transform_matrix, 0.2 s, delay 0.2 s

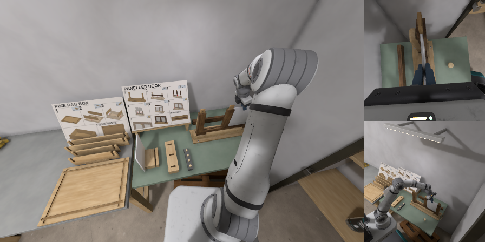R 619 -212 251, 11 -40 -91, -97 -25 0, 6. Base. Camera 2 155 766, 68 4 -73, 6 -100 0
matrix: 0.229 -0.968 0.106 0.619 -0.879 -0.252 -0.404 -0.212 0.417 -0.001 -0.909 0.251; gripper: 0.006
base: 0.000 0.000 0.000

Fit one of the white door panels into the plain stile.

matrix: 0.229 -0.968 0.105 0.619 -0.880 -0.252 -0.403 -0.212 0.416 0.000 -0.909 0.248; gripper: 0.022
